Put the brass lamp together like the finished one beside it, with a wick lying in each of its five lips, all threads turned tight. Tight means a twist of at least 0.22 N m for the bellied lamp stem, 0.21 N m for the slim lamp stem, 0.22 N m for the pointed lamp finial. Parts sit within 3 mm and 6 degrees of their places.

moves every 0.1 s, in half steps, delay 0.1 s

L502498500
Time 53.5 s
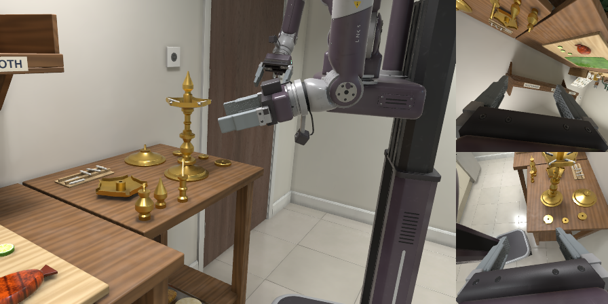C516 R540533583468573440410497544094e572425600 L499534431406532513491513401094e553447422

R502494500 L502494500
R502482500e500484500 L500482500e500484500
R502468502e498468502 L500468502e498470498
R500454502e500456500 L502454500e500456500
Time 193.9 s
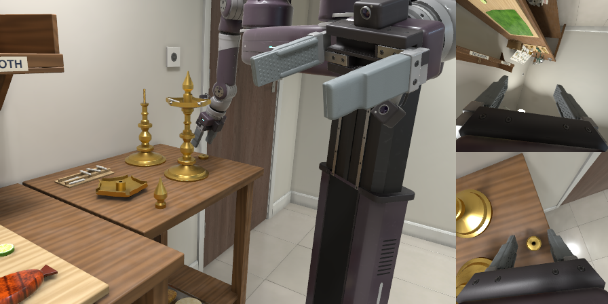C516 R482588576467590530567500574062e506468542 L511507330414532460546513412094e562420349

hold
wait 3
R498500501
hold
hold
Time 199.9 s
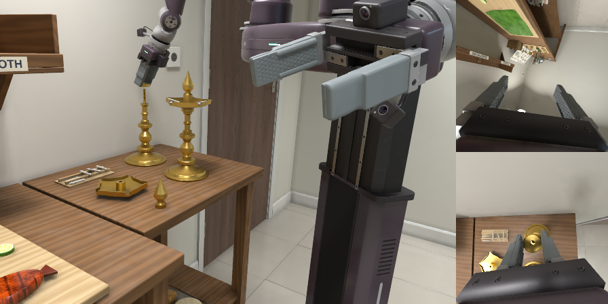C516 R432535562459590518542501591037e481421530 L511507330414532460546513412094e562420349

R500514500
hold
hold
hold
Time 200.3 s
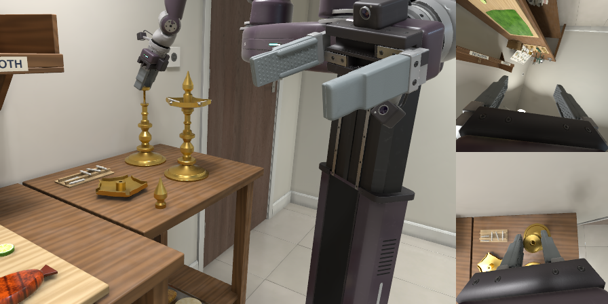C516 R432537562459589518542501591037e481424530 L511507330414532460546513412094e562420349

R502498499
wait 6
R502498499
hold
hold
R502510499
R502522499
R502530499
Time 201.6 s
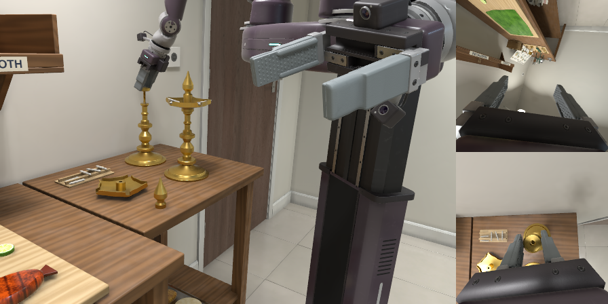C516 R432539562459589518542500591037e481425530 L511507330414532460546513412094e562420349

R502530499
R502530499
R502528499
R500520500
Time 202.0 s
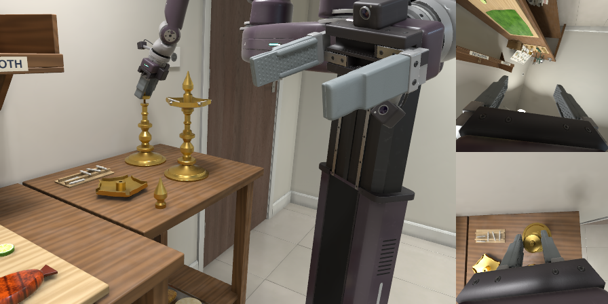C516 R432545562459589518542501591037e480431530 L511507330414532460546513412094e562420349

R500512500
hold
R502502499500500500515
hold
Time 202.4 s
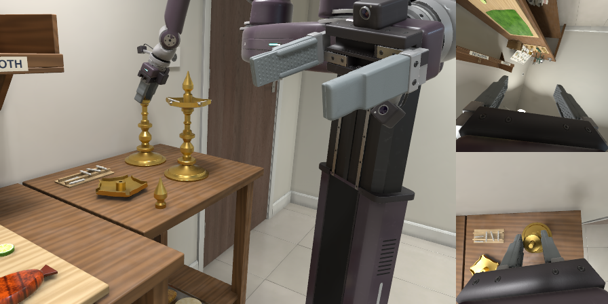C516 R432548562459589518542501591037e480434531 L511507330414532460546513412094e562420349

hold
hold
hold
hold
hold
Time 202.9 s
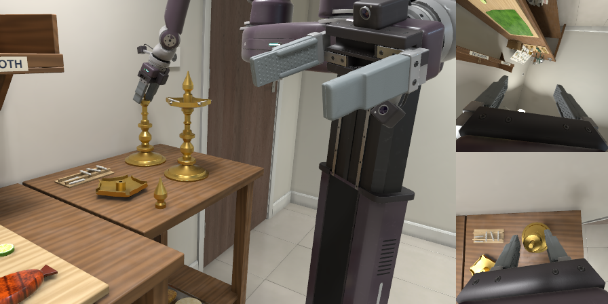C516 R432548562459589518542501591052e480434531 L511507330414532460546513412094e562420349

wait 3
R503468500
R502434499
R501404492501498502500
R501396482500496500500
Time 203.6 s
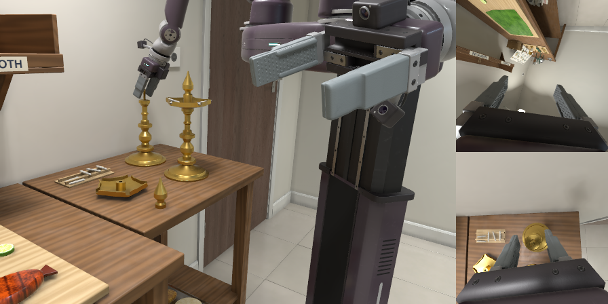C516 R432544562459589518542501591052e481428530 L511507330414532460546513412094e562420349

R500406457500494500500
R498428438
R499462453499496498500
R500486480e509492486 Le502500499
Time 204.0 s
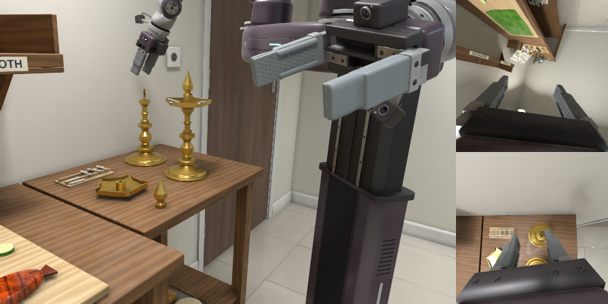C516 R431523555458589518539500592052e484411523 L511507330414532460546513412094e562420349

hold
hold
hold
hold
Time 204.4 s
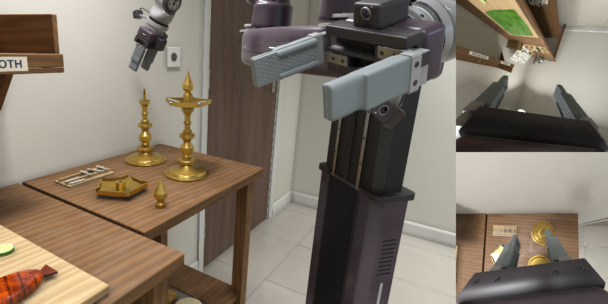C516 R431521552459589517538500592052e486410521 L511507330414532460546513412094e562420349

hold
R502500499500500500510
R499512473
R498530431500498500500
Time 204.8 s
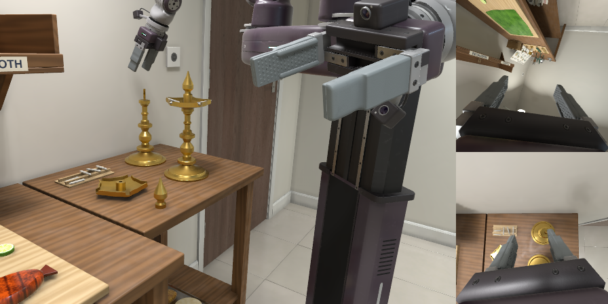C516 R431521552459589517538500592062e486410521 L511508330414532460546513412094e562420349

R499546403500496500500
R498554396501494502500
R500554407
R500546427498496501500
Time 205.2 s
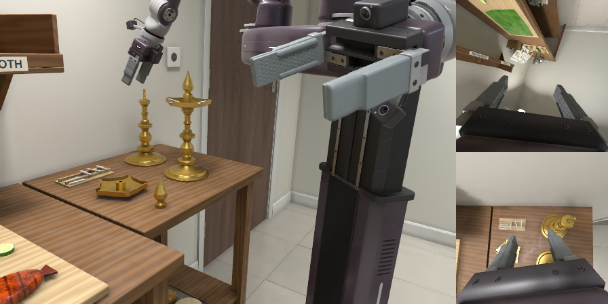C516 R430531533458589517536499593062e490420510 L511508330414532460546513412094e562420349

R499542440497496500500e495530476
R498544438e474522479
R496560415498496501500e461530469 Le502500499
R490576392498494504500
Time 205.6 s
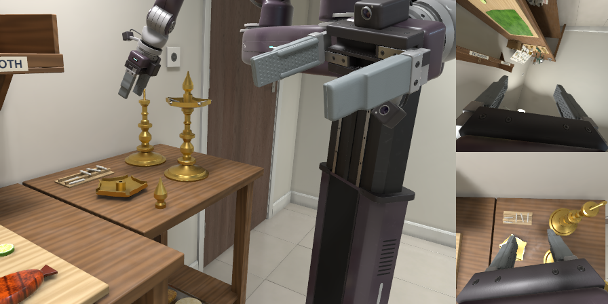C516 R431539522459590516534499594062e491428504 L511507330414532460546513412094e562420349

R490584382498492504500e442554447
R495580401498494501500e437554447
R496580415498496501500e446560448 Le502500499
R497588427498496501500
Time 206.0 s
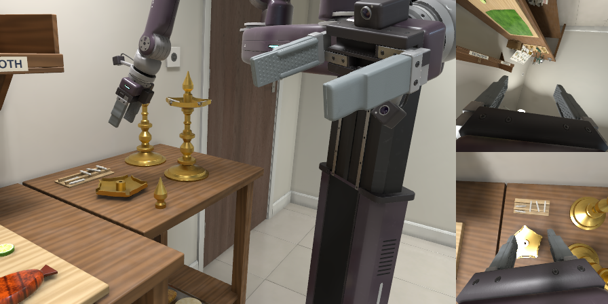C516 R429557500457589515530499595062e479438494 L511508329414532460546513412094e563420349

R497594440498494501500
R499596456
R500584477498496501500
R500560493
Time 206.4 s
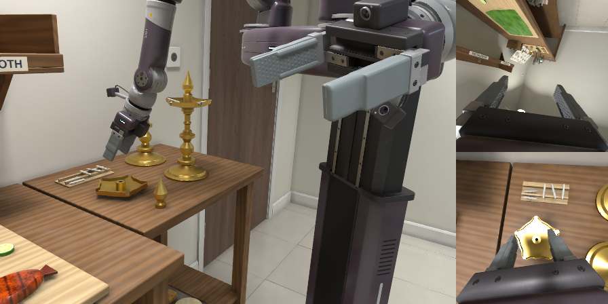C516 R428576488457589513528499596062e472455485 L511508330414532460546513412094e562420349

R500528500
hold
hold
hold
